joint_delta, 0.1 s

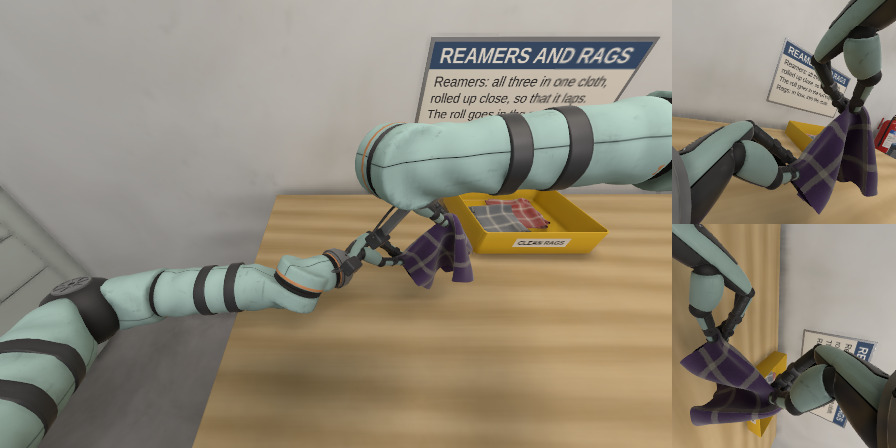R joints 118 54 -85 115 124 -142 112, 490 -172 240, 0 -72 -70, 99 10 -10, 0, tips 13 30 104, 18 41 105, 4 44 104. L joints 73 39 -68 113 20 -44 148, 490 -117 147, -1 -92 -38, -99 6 -12, 0, tips 13 -30 105, 19 -41 105, 3 -42 102. Torso joints 208. Base. Head 0 30. Camera 174 0 490, 77 0 -64, 0 -100 0

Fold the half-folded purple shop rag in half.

R500500501500501500499500t504528487i497480489m500493497 L498500500500498501500500t504470485i495521489m500503499 B500500500 E500499
